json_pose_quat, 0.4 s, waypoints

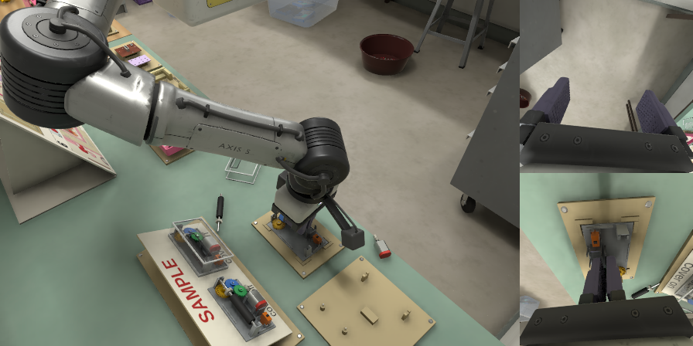R 505 -219 41, -15 -2 -99, 13 -99 0, 6. L 626 384 253, 0 0 -100, 0 -100 0, 94. Camera 786 -500 571, -56 41 -72, 62 79 -3
{"right": {"position": [0.505, -0.219, 0.041], "rotation": [0.004, 0.995, 0.063, -0.075], "gripper": 0.006}, "left": {"position": [0.626, 0.384, 0.253], "rotation": [0.000, 1.000, 0.000, 0.000], "gripper": 0.094}}

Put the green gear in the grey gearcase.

{"right": {"position": [0.504, -0.219, 0.035], "rotation": [0.004, 0.995, 0.063, -0.074], "gripper": 0.000}, "left": {"position": [0.625, 0.384, 0.253]}}
